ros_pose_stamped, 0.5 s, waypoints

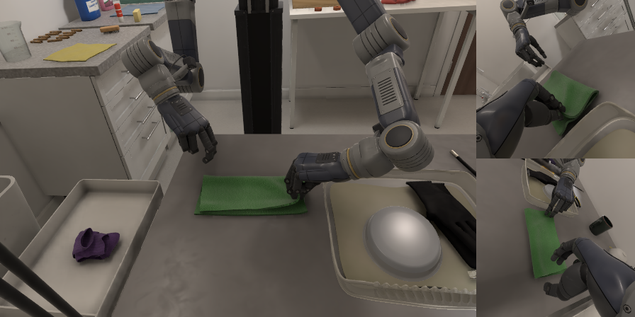R 490 -111 852, 0 1 -100, 58 82 0, 43, tips 15 18 125, 24 76 126, 6 76 126, -10 40 66, -21 39 59. L 560 118 796, -5 -32 -95, 28 90 -32, 0, tips 15 -41 126, 26 -50 126, 6 -51 127, -10 -42 56, -22 -41 51. Base. Camera 1062 78 1267, -79 -14 -60, -11 99 -8
right_pose: {position: {x: 0.4896, y: -0.1112, z: 0.8518}, orientation: {x: -0.302, y: -0.953, z: -0.003, w: 0.001}}
right_gripper: {position: 0.0434}
right_thumb: {thumb_x: 0.0147, thumb_y: 0.0176, thumb_z: 0.1249}
right_index: {index_x: 0.0235, index_y: 0.0759, index_z: 0.1255}
right_middle: {middle_x: 0.0063, middle_y: 0.0762, middle_z: 0.1257}
right_ring: {ring_x: -0.0097, ring_y: 0.0402, ring_z: 0.0661}
right_little: {little_x: -0.0212, little_y: 0.0385, little_z: 0.0592}
left_pose: {position: {x: 0.5599, y: 0.1179, z: 0.7964}, orientation: {x: -0.143, y: -0.976, z: 0.166, w: 0.000}}
left_gripper: {position: 0.0000}
left_thumb: {thumb_x: 0.0149, thumb_y: -0.0410, thumb_z: 0.1260}
left_index: {index_x: 0.0262, index_y: -0.0496, index_z: 0.1255}
left_middle: {middle_x: 0.0058, middle_y: -0.0511, middle_z: 0.1270}
left_ring: {ring_x: -0.0099, ring_y: -0.0424, ring_z: 0.0559}
left_little: {little_x: -0.0217, little_y: -0.0415, little_z: 0.0510}
base: {forward: 0.0000, left: 0.0000, turn_left: 0.000}

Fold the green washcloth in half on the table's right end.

right_pose: {position: {x: 0.4897, y: -0.1114, z: 0.8518}, orientation: {x: -0.302, y: -0.953, z: -0.003, w: 0.001}}
right_gripper: {position: 0.0433}
right_thumb: {thumb_x: 0.0148, thumb_y: 0.0176, thumb_z: 0.1249}
right_index: {index_x: 0.0235, index_y: 0.0757, index_z: 0.1255}
right_middle: {middle_x: 0.0063, middle_y: 0.0762, middle_z: 0.1256}
right_ring: {ring_x: -0.0098, ring_y: 0.0404, ring_z: 0.0663}
right_little: {little_x: -0.0210, little_y: 0.0385, little_z: 0.0591}
left_pose: {position: {x: 0.5628, y: 0.1201, z: 0.7941}, orientation: {x: -0.131, y: -0.981, z: 0.145, w: -0.006}}
left_gripper: {position: 0.0002}
left_thumb: {thumb_x: 0.0200, thumb_y: -0.0841, thumb_z: 0.1032}
left_index: {index_x: 0.0166, index_y: -0.0299, index_z: 0.1159}
left_middle: {middle_x: 0.0043, middle_y: -0.0309, middle_z: 0.1143}
left_ring: {ring_x: -0.0100, ring_y: -0.0426, ring_z: 0.0556}
left_little: {little_x: -0.0211, little_y: -0.0411, little_z: 0.0514}
base: {forward: 0.0001, left: 0.0000, turn_left: 0.000}
